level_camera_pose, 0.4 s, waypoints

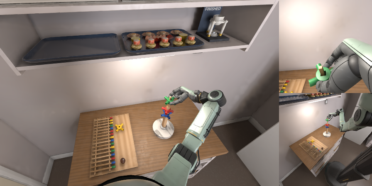R 208 582 559, -74 67 1, 0 -2 100, 22, tips 19 27 149, 20 82 150, 8 54 76, -14 51 68. Base. Head -11 43. Camera 948, 0 68 73, 100 0 0
R552645390426567501500498600022t500500500i500500500m500500500r500500500 B500500500 E500500

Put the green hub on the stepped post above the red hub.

R552647390429570500500501600006t500509498i501492498r500501499
